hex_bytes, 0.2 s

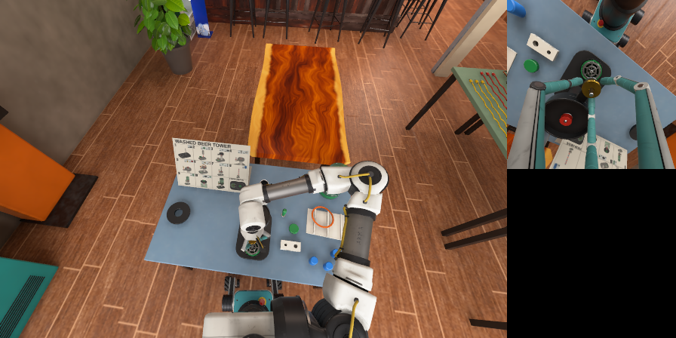R -8 920 214, 0 100 0, -100 0 4, 41, tips 0 -27 199, 23 14 200, -24 14 200. Base. Camera 1114, 0 85 53, 100 0 0

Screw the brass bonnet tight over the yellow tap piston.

80880380A7F0805BB4CEE8007E78077E97ED800800800800800800800
